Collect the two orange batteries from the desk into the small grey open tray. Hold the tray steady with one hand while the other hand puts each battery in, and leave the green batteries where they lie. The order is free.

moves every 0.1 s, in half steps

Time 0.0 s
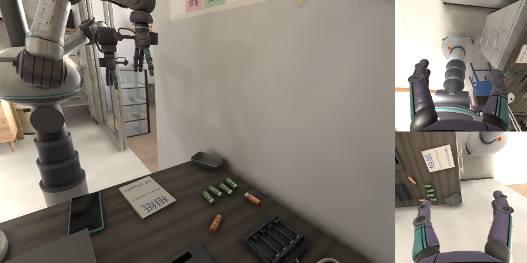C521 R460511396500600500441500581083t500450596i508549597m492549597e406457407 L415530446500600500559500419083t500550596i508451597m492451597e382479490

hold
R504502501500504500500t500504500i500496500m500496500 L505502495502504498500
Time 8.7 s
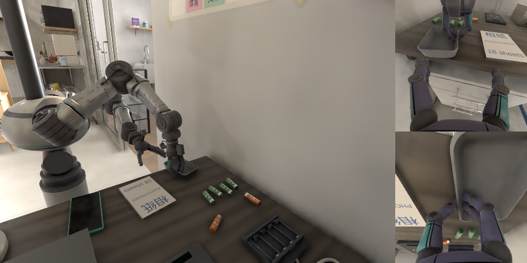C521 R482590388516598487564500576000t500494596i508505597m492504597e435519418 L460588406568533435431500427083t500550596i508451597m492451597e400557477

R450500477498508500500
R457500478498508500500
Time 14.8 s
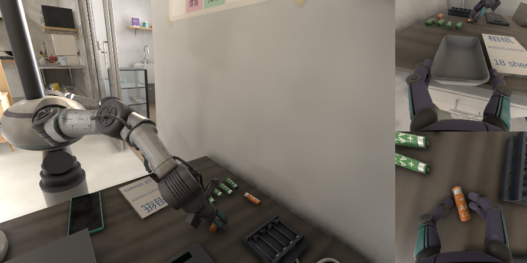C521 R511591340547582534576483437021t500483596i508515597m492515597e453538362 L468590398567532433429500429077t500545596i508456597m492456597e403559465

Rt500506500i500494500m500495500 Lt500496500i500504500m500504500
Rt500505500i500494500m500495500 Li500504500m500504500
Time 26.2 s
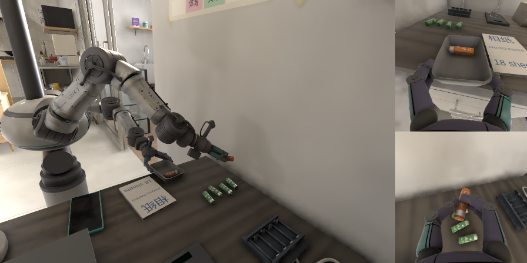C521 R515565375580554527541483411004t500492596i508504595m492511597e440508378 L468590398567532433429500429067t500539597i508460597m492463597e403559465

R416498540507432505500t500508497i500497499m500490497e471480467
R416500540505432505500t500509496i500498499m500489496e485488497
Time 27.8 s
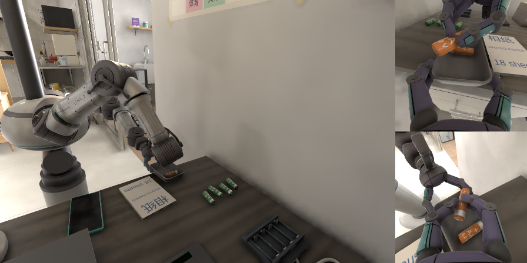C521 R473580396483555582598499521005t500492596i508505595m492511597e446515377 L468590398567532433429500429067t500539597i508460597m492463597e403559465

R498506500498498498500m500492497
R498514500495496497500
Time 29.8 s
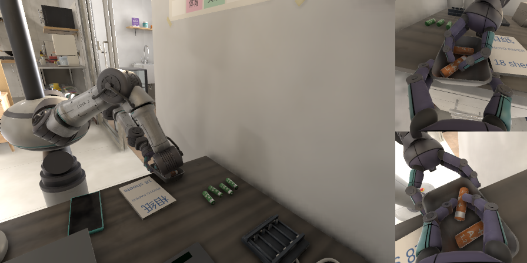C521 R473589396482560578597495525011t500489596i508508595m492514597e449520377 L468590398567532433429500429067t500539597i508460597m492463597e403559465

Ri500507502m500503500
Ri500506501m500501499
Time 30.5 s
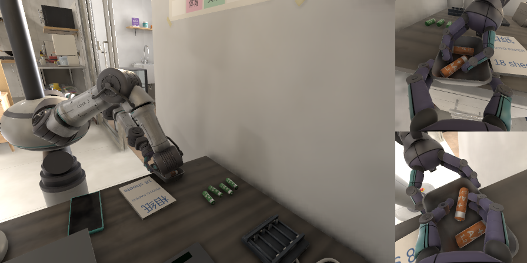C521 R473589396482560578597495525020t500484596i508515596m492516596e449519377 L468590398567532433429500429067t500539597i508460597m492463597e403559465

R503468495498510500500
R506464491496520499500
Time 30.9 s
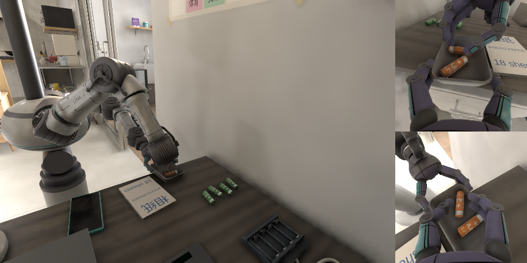C521 R474582394495563577599496510020t500484596i508515596m492516596e444513378 L468590398567532433429500429067t500539597i508460597m492463597e403559465

R519494474484560503500e475472505
R519498472485564505500
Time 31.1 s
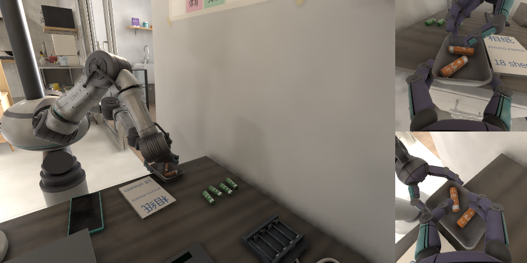C521 R476582391511567573599497488020t500484596i508515596m492516596e442510379 L468590398567532433429500429067t500539597i508460597m492463597e403559465

R519500472487564507500
R521502473487562509500
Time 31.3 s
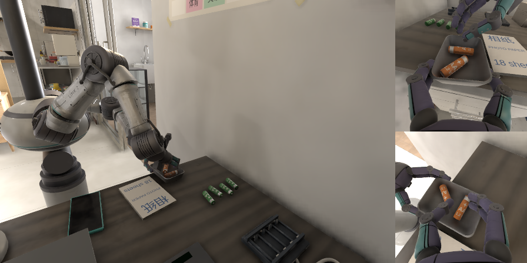C521 R479582388526571565593498464020t500484596i508515596m492516596e440508381 L468590398567532433429500429067t500539597i508460597m492463597e403559465

R519504474487560509500
R518504476489556508500
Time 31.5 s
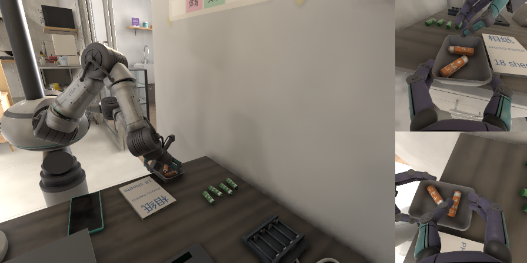C521 R481582385537575554583499444020t500484596i508515596m492516596e438507384 L468590398567532433429500429067t500539597i508460597m492463597e403559465

R513502483493542507500
R508500490495528505500
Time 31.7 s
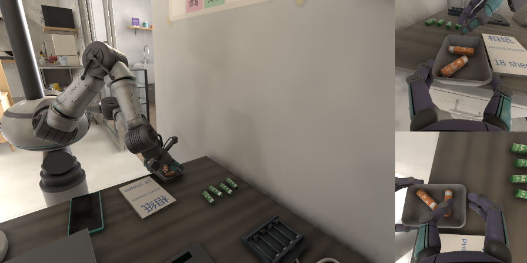C521 R483583382544578545572500431020t500484596i508515596m492516596e438506387 L468590398567532433429500429067t500539597i508460597m492463597e403559465

R505500495
R502500498500504502500
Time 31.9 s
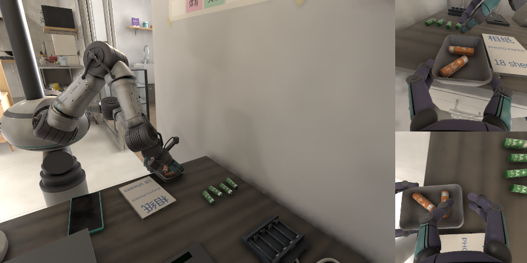C521 R483583382546579541568500426020t500484596i508515596m492516596e437506388 L468590398567532433429500429067t500539597i508460597m492463597e403559465

hold
hold
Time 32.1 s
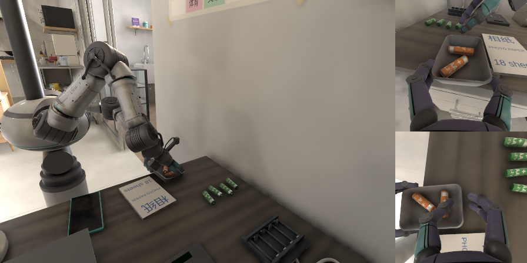C521 R483583381545579542567501426020t500484596i508515596m492516596e438506388 L468590398567532433429500429067t500539597i508460597m492463597e403559465

R498506500500498498500 Lt500493501i500509502m500507501
R498516500 Lt500498500i500503500m500502500
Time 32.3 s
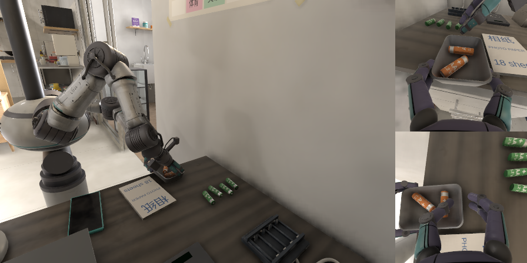C521 R483583381545579542568500426020t500484596i508515596m492516596e438507387 L468590398567532433429500429067t500539597i508459597m492463597e403559465

R498524500500496500500 Lt500501500i500499500m500499500
R500528500
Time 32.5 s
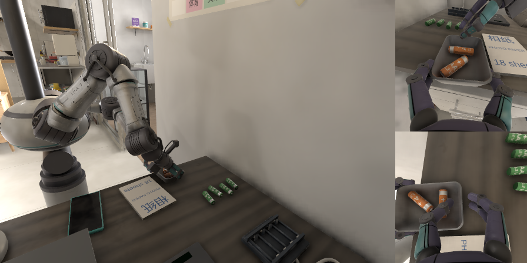C521 R483586381545579542568500427020t500484596i508515596m492516596e439508387 L468590398567532433429500429069t500540596i508459597m492462597e403559465

R500524500 L498498502t500501500i500499500m500499500
R500514500 L495498507i500499500m500499500
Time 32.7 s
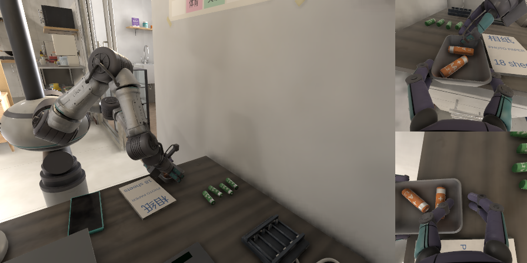C521 R483589381545579543569500427020t500484596i508515596m492516596e441510386 L468590398567532433429500429071t500541596i508458597m492461597e403559465

R498506500 L485496515t500503500i500497500m500497500
L472496524t500508500i500494500m500492500
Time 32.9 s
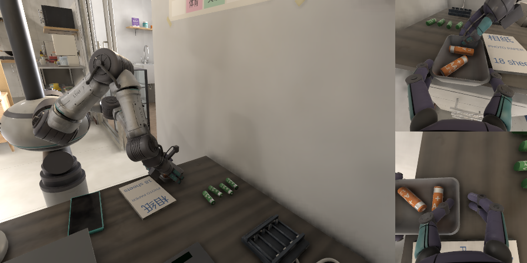C521 R483590381545579543569500427020t500484596i508515596m492516596e442510385 L467590400567532433429500429073t500542596i508457597m492460597e402558467

L464494534t500508500m500491500
L461492539i500497500
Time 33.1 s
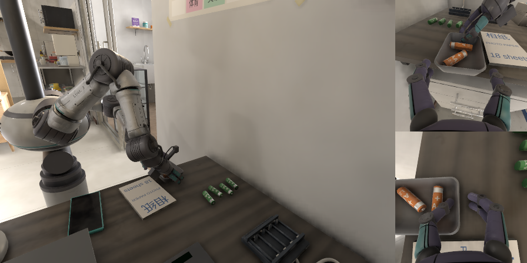C521 R483590381545579543569500427020t500484596i508515596m492516596e442510385 L463589404567532433429500429083t500548596i508452597m492453597e401558473

L468494533i500499500
L480496520
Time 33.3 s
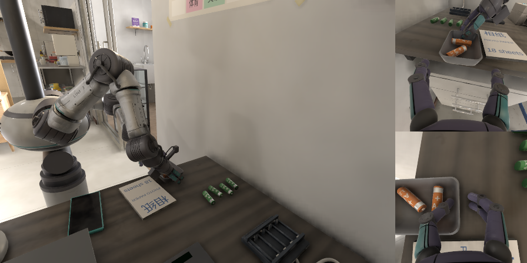C521 R483590381545579543569500427020t500484596i508515596m492516596e442510385 L459589407567532433430500429083t500550596i508451597m492450597e399557479

L490498510
hold
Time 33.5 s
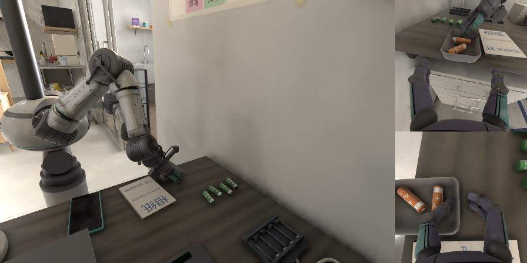C521 R483590381545579543569500427020t500484596i508515596m492516596e442510385 L458588409567532433429500429083t500550596i508451597m492450597e399557480

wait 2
Rt500504499i500498500m500497500
Rt500506499i500496500m500496500
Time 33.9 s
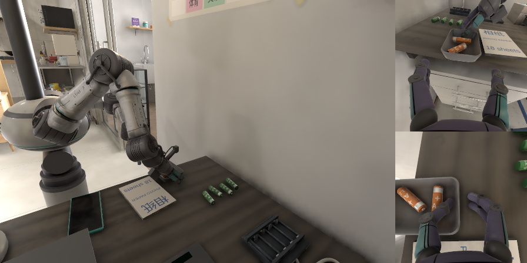C521 R483590381545579543569500427019t500485596i508514596m492515596e442510385 L458588409567532433429500429083t500550596i508451597m492451597e399557480

Rt500506500i500496501m500496501
Rt500504500i500496500m500496500
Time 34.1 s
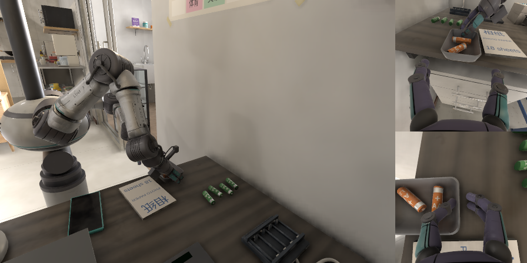C521 R483590381545579543569500427013t500489596i508512596m492513597e442510385 L458588409567532433429500429083t500550596i508451597m492451597e399557480

Rt500504500i500496500m500495500
Rt500505500i500495500m500494500
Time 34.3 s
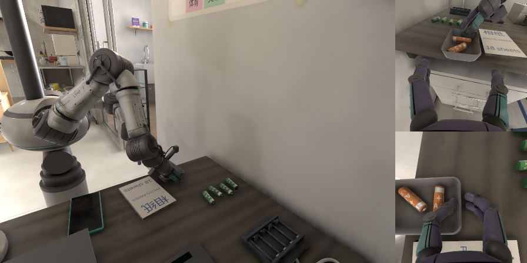C521 R483590381545579543569500428009t500490596i508510597m492510597e442510385 L458588409567532433429500429083t500550596i508451597m492451597e399557480

Rt500505500m500495500
Rt500505500i500495500m500495500
